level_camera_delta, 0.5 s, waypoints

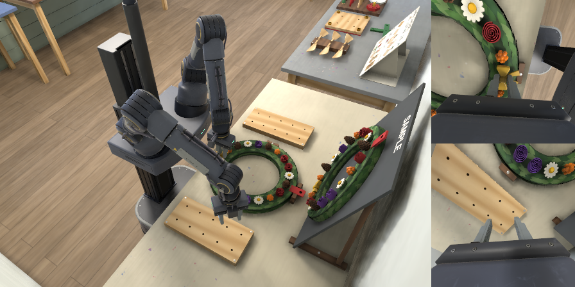R -1 973 563, 0 100 0, 97 0 23, 49. L -26 1048 921, 0 100 0, -85 -1 53, 17. Base. Camera 1105, -4 73 68, 100 5 0

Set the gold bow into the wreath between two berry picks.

R500500500 L500510500500500500514 B500500500
